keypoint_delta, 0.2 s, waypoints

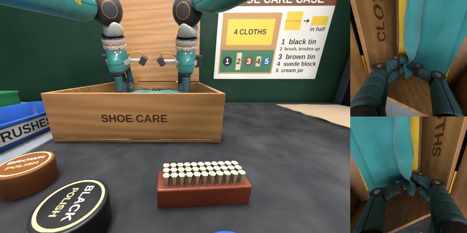R 31 78 480, 0 94 35, 0 -35 94, 0, tips 0 -6 141, 12 5 145, -12 7 144. L -163 76 479, 0 93 35, 1 35 -93, 0, tips 0 4 141, 12 -7 145, -12 -7 145. Base. Head 0 17. Camera 125, 0 29 96, 100 0 0

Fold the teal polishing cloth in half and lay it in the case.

R502499499498498504498498504t500496502i500504500m500503500 L500498500500500502500500502t500507502i500496500m500497500 E501499
